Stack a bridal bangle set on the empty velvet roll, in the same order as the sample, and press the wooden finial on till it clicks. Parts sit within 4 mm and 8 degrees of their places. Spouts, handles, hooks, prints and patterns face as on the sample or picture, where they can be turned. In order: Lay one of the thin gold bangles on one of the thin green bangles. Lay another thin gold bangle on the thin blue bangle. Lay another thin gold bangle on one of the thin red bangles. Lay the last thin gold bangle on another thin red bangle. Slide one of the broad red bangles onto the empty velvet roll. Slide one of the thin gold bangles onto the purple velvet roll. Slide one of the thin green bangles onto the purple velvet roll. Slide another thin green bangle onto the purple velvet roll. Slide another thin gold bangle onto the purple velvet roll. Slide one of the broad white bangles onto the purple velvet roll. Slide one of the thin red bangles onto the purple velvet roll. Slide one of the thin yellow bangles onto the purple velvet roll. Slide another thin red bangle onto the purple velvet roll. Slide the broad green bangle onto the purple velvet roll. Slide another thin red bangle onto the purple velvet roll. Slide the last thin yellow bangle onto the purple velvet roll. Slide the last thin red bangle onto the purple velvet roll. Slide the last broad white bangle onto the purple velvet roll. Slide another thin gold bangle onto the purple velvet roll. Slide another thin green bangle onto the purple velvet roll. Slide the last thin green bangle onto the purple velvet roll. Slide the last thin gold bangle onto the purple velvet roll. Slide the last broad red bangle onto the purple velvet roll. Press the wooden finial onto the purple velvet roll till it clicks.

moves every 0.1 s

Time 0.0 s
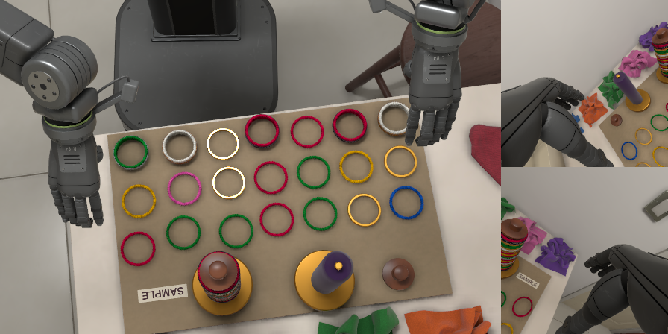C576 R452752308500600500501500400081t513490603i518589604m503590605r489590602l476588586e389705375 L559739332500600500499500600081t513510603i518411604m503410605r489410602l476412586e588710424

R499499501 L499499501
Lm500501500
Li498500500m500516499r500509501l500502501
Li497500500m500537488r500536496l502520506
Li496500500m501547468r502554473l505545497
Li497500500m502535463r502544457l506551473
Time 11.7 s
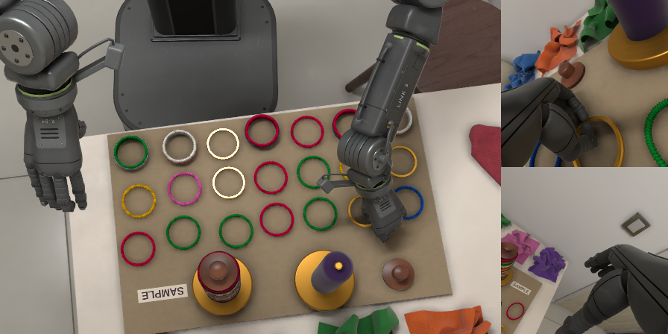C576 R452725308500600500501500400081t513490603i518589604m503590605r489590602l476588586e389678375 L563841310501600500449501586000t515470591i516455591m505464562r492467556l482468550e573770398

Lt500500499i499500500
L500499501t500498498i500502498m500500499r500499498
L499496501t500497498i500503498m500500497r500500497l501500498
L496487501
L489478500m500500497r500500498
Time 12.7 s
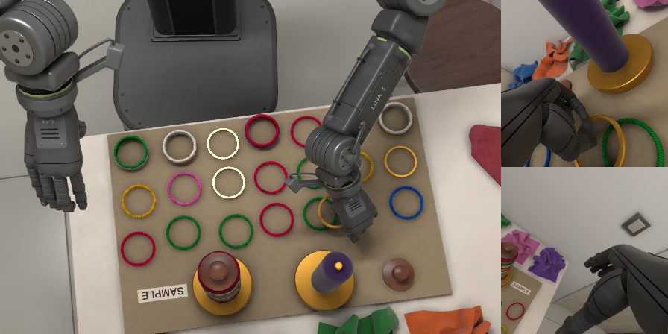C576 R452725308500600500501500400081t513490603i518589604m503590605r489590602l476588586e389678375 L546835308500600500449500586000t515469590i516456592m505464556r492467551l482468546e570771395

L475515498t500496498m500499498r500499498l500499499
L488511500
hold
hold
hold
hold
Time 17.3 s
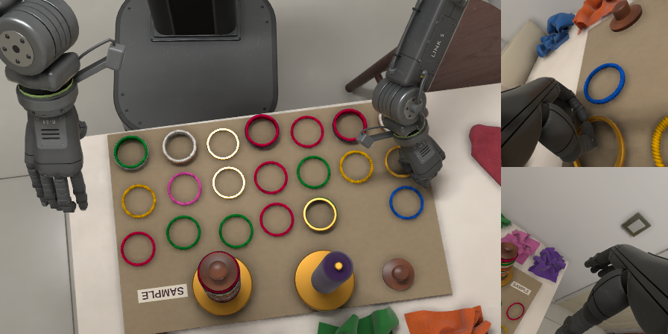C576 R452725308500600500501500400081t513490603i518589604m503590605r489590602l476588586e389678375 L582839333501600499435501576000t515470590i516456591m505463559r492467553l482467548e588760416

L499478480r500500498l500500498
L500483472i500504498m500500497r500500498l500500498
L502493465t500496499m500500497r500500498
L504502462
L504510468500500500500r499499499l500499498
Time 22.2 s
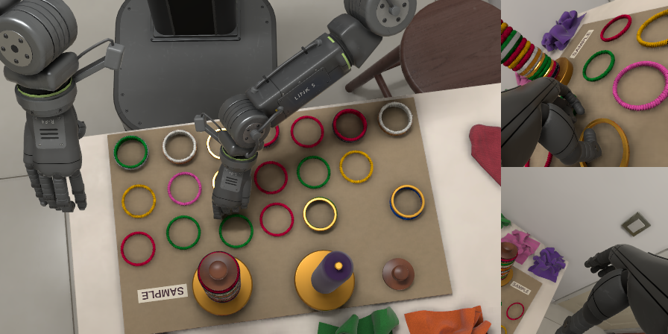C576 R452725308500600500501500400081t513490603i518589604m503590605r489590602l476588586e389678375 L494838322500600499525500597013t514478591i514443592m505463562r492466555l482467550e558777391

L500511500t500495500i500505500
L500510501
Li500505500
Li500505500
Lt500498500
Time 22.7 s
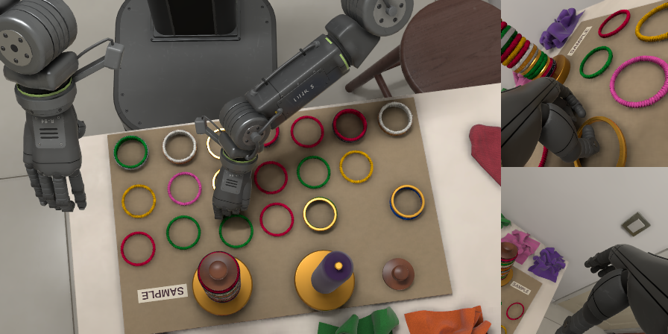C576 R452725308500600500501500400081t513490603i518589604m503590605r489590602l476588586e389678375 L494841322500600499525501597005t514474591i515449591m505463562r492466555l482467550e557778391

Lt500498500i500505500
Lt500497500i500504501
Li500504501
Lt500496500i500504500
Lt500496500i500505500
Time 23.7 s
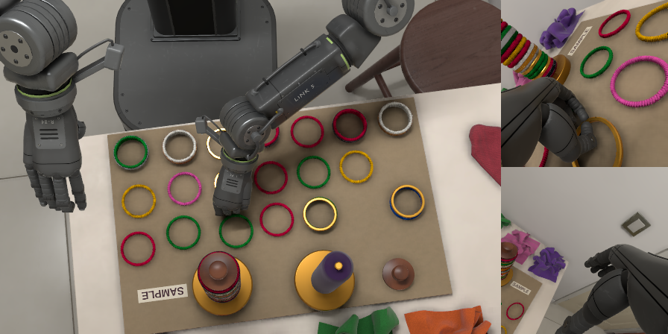C576 R452725308500600500501500400081t513490603i518589604m503590605r489590602l476588586e389678375 L495840322500600499525501597000t515469590i516455591m506463561r492466554l482467549e558778391

L521479505500503500500m500500497l501500498
L528484506500504500500r500500498l501500498
L534493506500505500500m500500497r500500498e529481508
L537502505500505500500r500500498l500500498
L531510504501504500500
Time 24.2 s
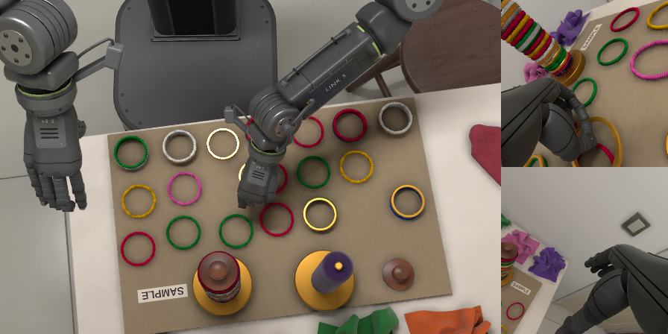C576 R452725308500600500501500400081t513490603i518589604m503590605r489590602l476588586e389678375 L507834324500600499531501595000t515469590i516455591m506463557r492466551l483467546e570771395

L522515503501503500500m500500498r500500498
L511511502
L505505501
Lm500499499r500499499l500499499
hold
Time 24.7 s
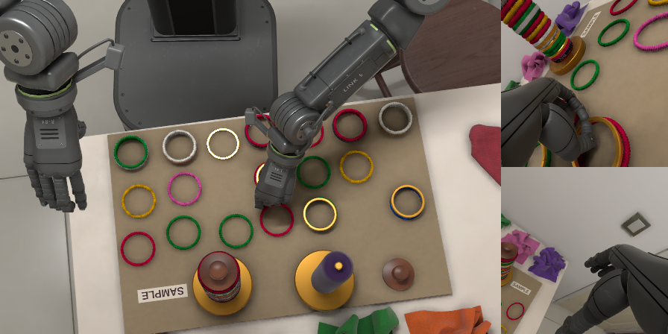C576 R452725308500600500501500400081t513490603i518589604m503590605r489590602l476588586e389678375 L514839324500600500534500594000t515469590i516455591m506462554r492465549l482466544e572770396

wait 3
L499499501
hold
hold
L499500501t500498499i500502499
Lt500501500i500501500
Li500499500
Lt500502500i500498500
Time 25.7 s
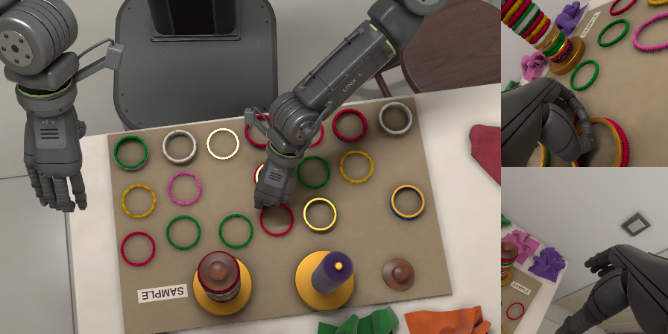C576 R452725308500600500501500400081t513490603i518589604m503590605r489590602l476588586e389678375 L513839324500600500533500594000t514470590i516455592m506462554r492465549l482466544e572770396

L500499501t500502500i500497500
L499496501t500503500i500497500
L498488502t500508500i499490500m500501503r500500502l500500501
L496482504t500507500m500500505r500502503l500500503
L490483509500498500500i499493500m500500505r500501505l500501502
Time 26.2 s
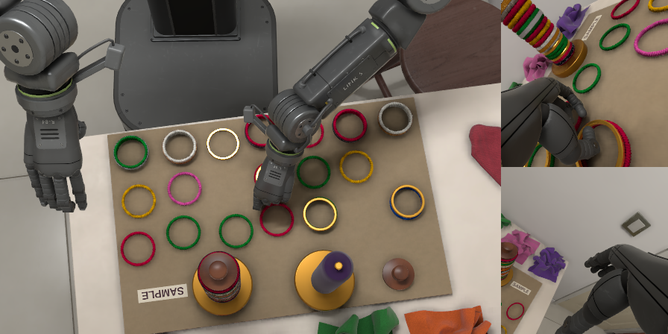C576 R452725308500600500501500400081t513490603i518589604m503590605r489590602l476588586e389678375 L513835325500600500533500594010t514477590i515446592m506463557r492466550l482466545e573769396

L482490515500496500500i499497500m500500505l500500501
L472500522500493500500r500499503l500500501
L464506528500491500500r500500502
L462504531500490500500m500500501l500500501
L464501530499491500500l500501503
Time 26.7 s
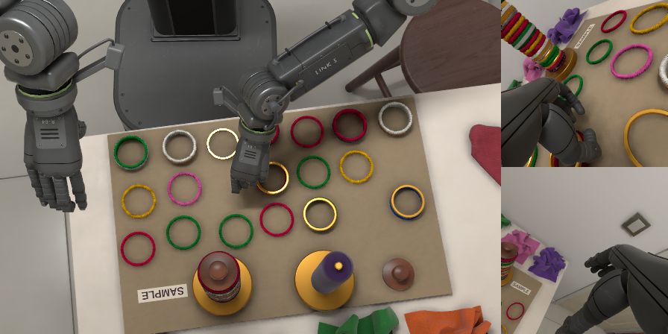C576 R452725308500600500501500400081t513490603i518589604m503590605r489590602l476588586e389678375 L501835334500600500523500597013t514479590i515443592m506463562r492466555l482467547e568776399

L471505523499493500500
L479512515500496500500
L488511507
L495506503
hold
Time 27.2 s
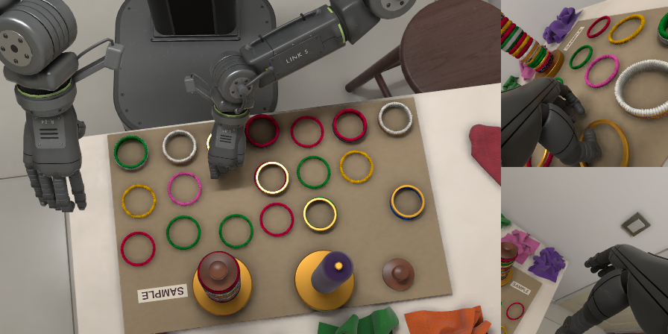C576 R452725308500600500501500400081t513490603i518589604m503590605r489590602l476588586e389678375 L492838341500600500517500599013t514479590i515443592m506463562r492467555l482468550e561782401

hold
hold
L500506500t500497500i500503500e499500498
L500511500t500495500i500505500e497501498
L500510500i500505500
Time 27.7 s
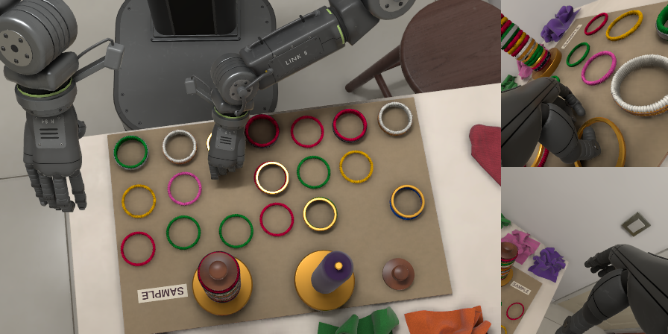C576 R452725308500600500501500400081t513490603i518589604m503590605r489590602l476588586e389678375 L492841341500600500517500599008t514475590i515446592m506463562r492467555l482468550e561782401

Li500505500
Lt500498500i500504500
Li500504500
Lt500498500i500504500
Lt500497500i500504501
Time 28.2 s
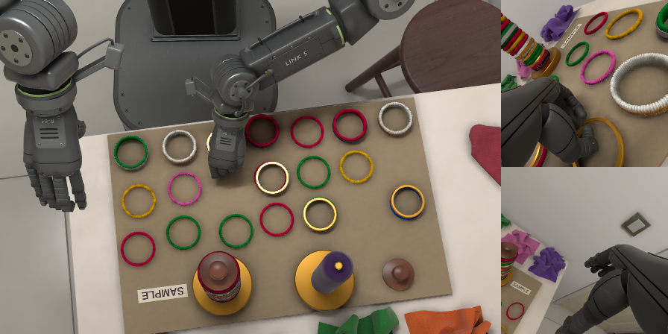C576 R452725308500600500501500400081t513490603i518589604m503590605r489590602l476588586e389678375 L492841340500600499517500599003t514473590i515451591m506463562r492467555l482468550e561782401

Li500504501
Lt500497500i500504500
Lt500496500i500505500
hold
L500500502t500496500i500502500
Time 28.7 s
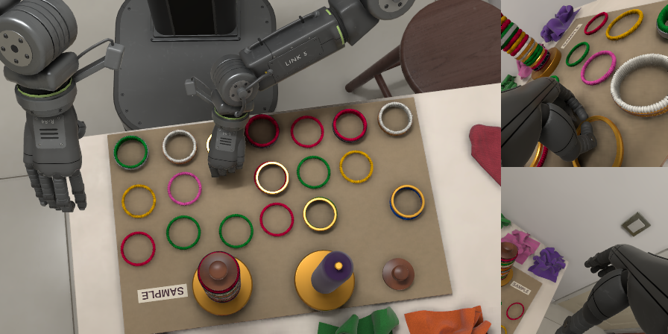C576 R452725308500600500501500400081t513490603i518589604m503590605r489590602l476588586e389678375 L492841340500600499517501599000t514469591i516454592m506463562r492467555l482468550e561782401

L500498501500499500500t500499499i500501499
L501491497t501497498i501503498m500500498r500500498l501499498
L503483490i501504498m500500497
L509478476500498500500t501496498r500500497
L515479463500496500500i500504498m500500497l500500498
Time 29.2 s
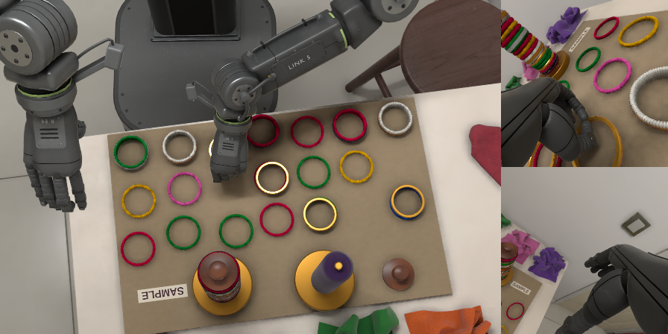C576 R452725308500600500501500400081t513490603i518589604m503590605r489590602l476588586e389678375 L494835335500600500515500599000t515468590i516455591m506463559r492467553l483467548e561781399

L525483455500494500500r500500498
L533488454500493500500m500500497r500500498l500500498e504485482
L540493456500492500500r500500498l500500498e506484485
L543498458499492500500e505486487
L541505460499493500500i501504498m500500498r499499498l500499498
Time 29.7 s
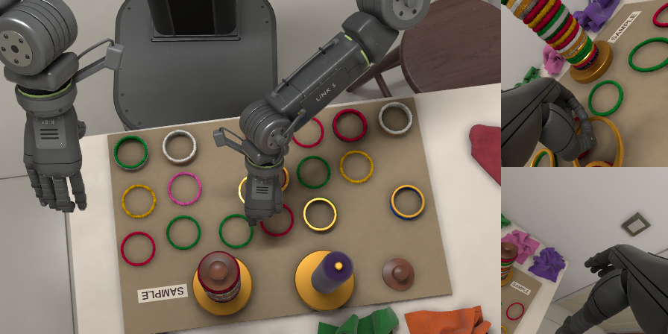C576 R452725308500600500501500400081t513490603i518589604m503590605r489590602l476588586e389677375 L510832314500600500504500600000t515468590i516455591m506463556r492467550l482467545e563774392

L536511464499495500500
L525516473500496500500
L515517483
L506513493r500499499
hold
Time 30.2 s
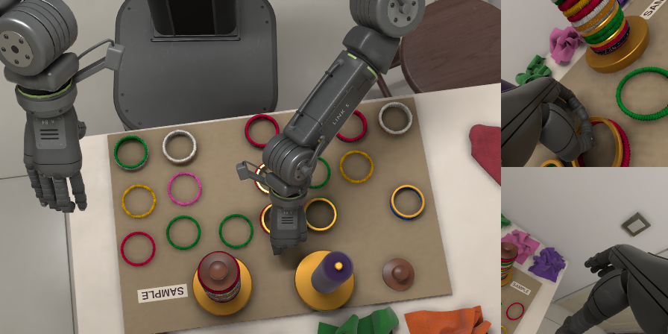C576 R452725308500600500501500400081t513490603i518589604m503590605r489590602l476588586e389677375 L519838304500600500499500600000t515468590i516455591m506463554r491465548l482466544e560773388

L500501501499500499500
hold
hold
L499500501t500497499i500503499
Lt500499500i500501500
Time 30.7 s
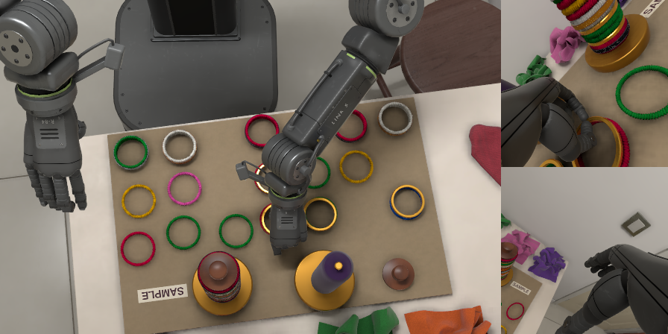C576 R452725308500600500501500400081t513490603i518589604m503590605r489590602l476588586e389677375 L518839304500600500499500600000t514468590i516455592m506463554r492465548l482466544e560774388

L499500501t500501500i500499500
Lt500502500
L500499501t500502500i500498500
L500496501t500503500i500497500
L500489501t500505500i499493500m500500501r500500501l500500501
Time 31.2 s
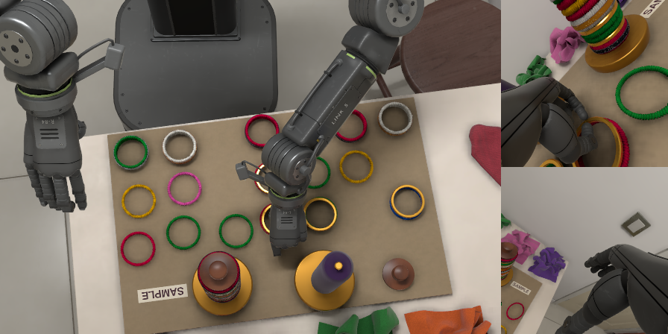C576 R452725308500600500501500400081t513490603i518589604m503590605r489590602l476588586e389677375 L518838304500600500499500600002t514472590i516452592m506463554r492465548l482466544e560774388

L500482501t500508501i499490500m500501504r500502502l500501503
L500475501i499492500m500500505r500501505
L500473501t500504500m500500505l500500503
L499480501m500500504r500500503l500500502
Lr500500502
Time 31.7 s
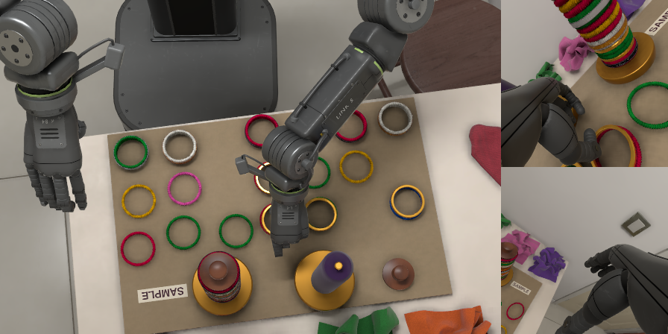C576 R452725308500600500501500400081t513490603i518589604m503590605r489590602l476588586e389677375 L518829304500600499499501600013t514479591i515443592m506464561r492466553l482466548e563771388

Lr500500502l500500501
hold
L500499501m499500501l501500501
Lr500500501
Lt500502503i499497505m500500504
Lt500510511i500487512m499496519
Lt500522513i503476512m499477536
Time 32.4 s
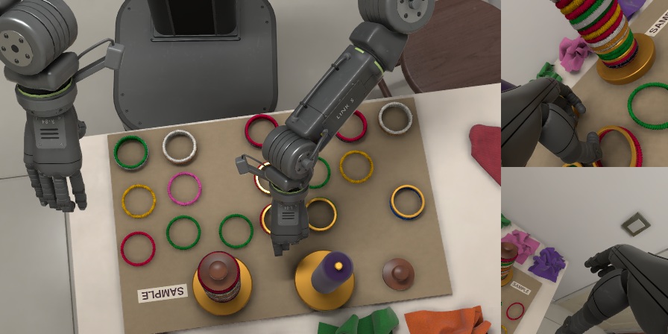C576 R452725308500600500501500400081t513490603i518589604m503590605r489590602l476588586e389677375 L518828304500600499499501600024t514485598i514433601m504463575r492466556l482467549e563771388

Lt500526509i504475507m500456537
Lt499521503i503485502m501453523l500501501
Li503493499m501467506
Lt499505499i502497499m501485500
hold
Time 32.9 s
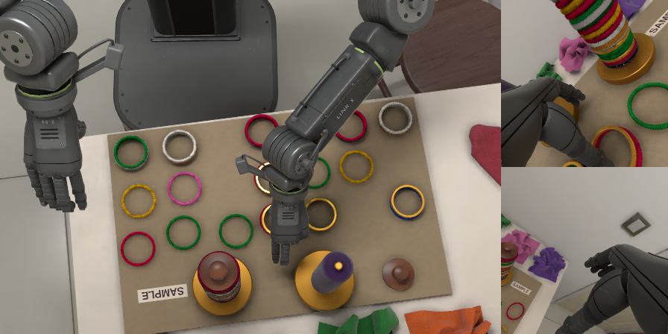C576 R452725308500600500501500400081t513490603i518589604m503590605r489590602l476588586e389677375 L518829304500600500499500600081t513510603i519411604m506411605r492466556l482468550e563771388

Li501499500m500498500
L500498502t500499501i501502501m500501500
L505494508500499501500t500496501i500505501m500503500r500500499l500500499
L510491517500497503500t500498501i500502501m500502500r500499500l500499500
L519494529499492507500r500499500
L524499537498487511500r500500501e531497535
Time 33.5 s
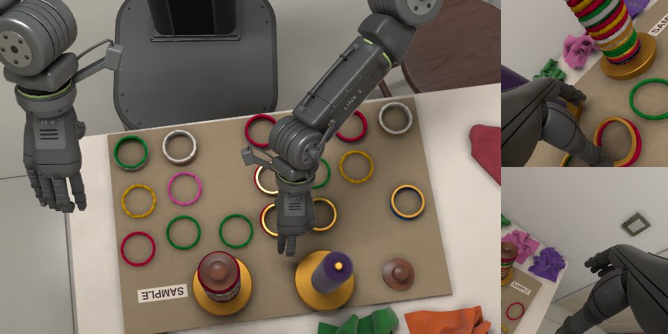C576 R452725308500600500501500400081t513490603i518589604m503590605r489590602l476588586e389677375 L522827309497600499495501600081t513507604i520413605m505413605r492466555l482467550e568770392

L527504540497484513500r500501500e531497540
L526506539496483514500l500501500
L524506537495484514500
L523505535495484514500
L522504535494483514500
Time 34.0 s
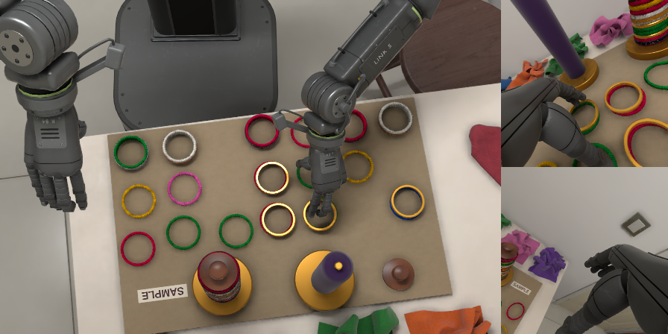C576 R452725308500600500501500400081t513490603i518589604m503590605r489590602l476588586e389678375 L533829326477597489470503595081t513508604i520413605m505413605r492467555l482468550e581768412

L522503535494483513500
L522501535493483512500
L522500535492483512500
L522499537491483512500e511488540
L523498539491483511500e509486541
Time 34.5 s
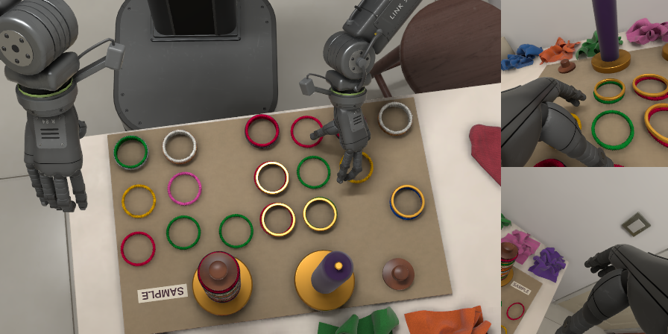C576 R452725308500600500501500400081t513490603i518589604m503590605r489590602l476588586e389678375 L543829341463588470445505583081t513508604i520413605m505413605r492467555l482468550e588764430

L524498541490484510500e506486542
L523500540490485509500e501489543
L519507533492488507500
L512512523495492504500
L506511512
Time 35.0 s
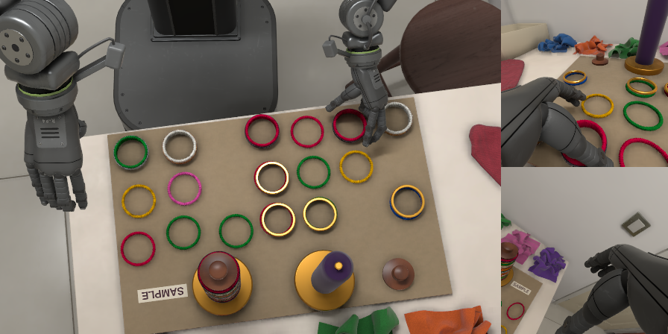C576 R452725308500600500501500400081t513490603i518589604m503590605r489590602l476588586e389678375 L552830356460578452428506569081t513508604i520413605m505413605r492467555l482468550e588760448

hold
hold
hold
L500499501
L500500501t500496500i500502500m500503500
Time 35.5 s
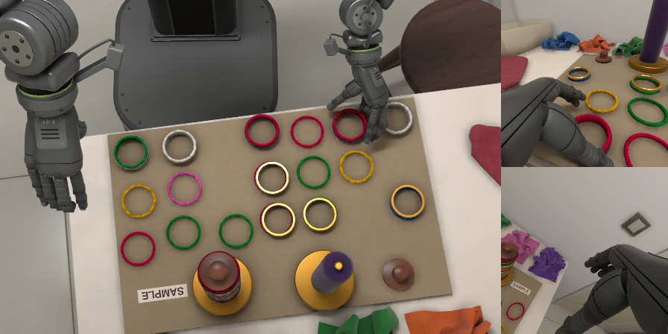C576 R452725308500600500501500400081t513490603i518589604m503590605r489590602l476588586e389678375 L553832357461578451427506568081t513508604i520413605m505413605r492467555l482468550e587761449

L500506501t500490500i500508500m500508500
L500512501t499487500i500512500m500512500
L499510501t499488500i500511500m500512500
L499504501t500494500i500505500m500505500
Lt500499500i500505500m500499500
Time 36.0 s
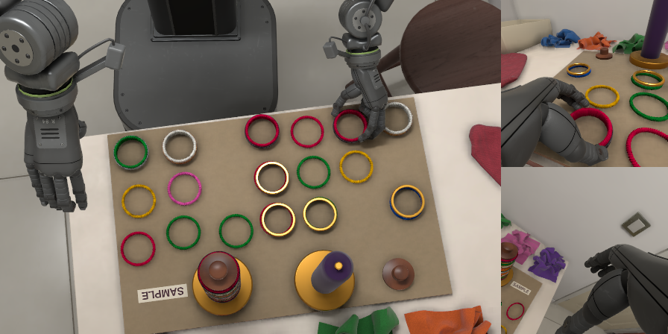C576 R452725308500600500501500400081t513490603i518589604m503590605r489590602l476588586e389678375 L553835357461578451427506568059t513496604i520426605m506423605r492467555l482468550e585764450

Lt500494500i500501500m500503500
Lt499490500i500502500m500505500r500500498l501500498
hold
Li500503500m500506500r500500497
Lt500492500l501500498
L500498501m500507499r500500498
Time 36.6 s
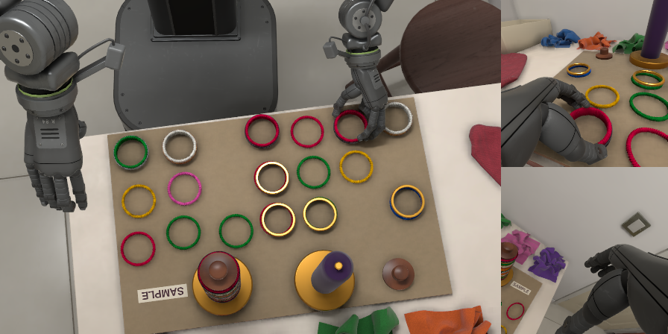C576 R452725308500600500501500400081t513490603i518589604m503590605r489590602l476588586e389678375 L553835357461578451427506568055t513494604i520429605m506422605r492467552l483468547e585764450

L499494500i499501500r500500498l500500498
L498486495
L497477488r500500498l500499498
L495469475500501501500e513487476
L494465464500502501500e512489468
